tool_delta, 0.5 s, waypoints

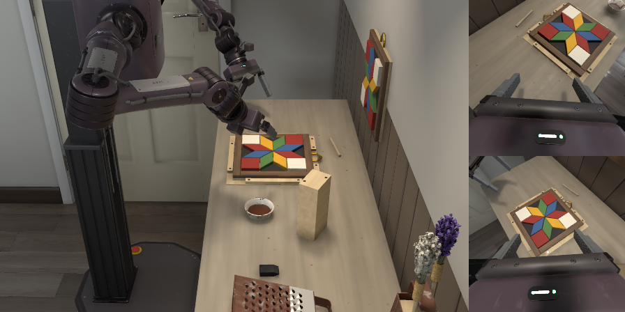R 37 769 1333, 37 72 58, 84 0 -54, 110. L 48 846 1666, 40 73 -55, -81 0 -59, 110. Base. Camera 939, -1 54 84, 100 2 0

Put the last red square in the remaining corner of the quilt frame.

R495499490505500495500 L500500500 B500500500
